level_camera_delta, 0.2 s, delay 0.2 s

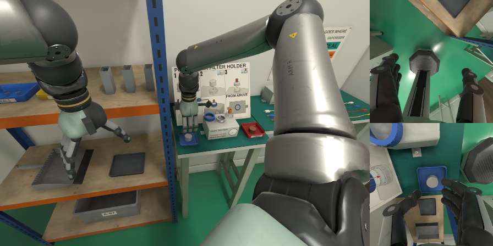R 16 482 565, 0 100 1, 16 1 -99, 41, tips 0 -30 145, 23 28 146, 0 29 146, -23 28 146. L -223 330 283, 0 100 0, 74 0 68, 126, tips 0 76 145, 23 -74 147, 0 -74 147, -23 -74 147. Base. Camera 566, 0 63 77, 100 0 0

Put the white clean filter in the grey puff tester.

R500510499500500501501t500499500i500501500m500501500r500502500 L500500499 B500500500
